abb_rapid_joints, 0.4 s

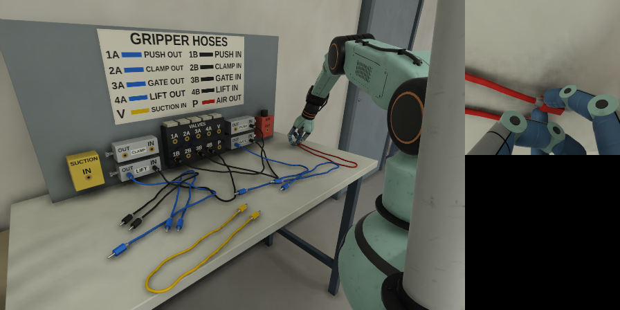R joints 41 65 53 25 43 -52, 568 -454 20, 34 -2 -94, 94 -8 34, 19, tips 0 28 100, 12 3 143, -12 3 143. Torso joints 281. Base. Camera -104 485 413, 72 -58 -37, -63 -78 -1
MoveAbsJ [41.3,65.1,52.7,25.1,42.8,-52.2], vmax, fine, tool0;
g_MoveTo 19.1;
Set_thumb [0.0,27.9,100.1];
Set_index [12.2,3.4,142.6];
Set_middle [-11.8,3.0,142.6];
Set_torso [281.3];
Set_base [0.0,0.0,0.0];

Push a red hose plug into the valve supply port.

MoveAbsJ [44.2,50.7,70.5,35.7,41.9,-71.0], vmax, fine, tool0;
g_MoveTo 4.1;
Set_thumb [0.0,27.8,100.1];
Set_index [-1.6,1.7,135.1];
Set_middle [2.2,1.7,135.1];
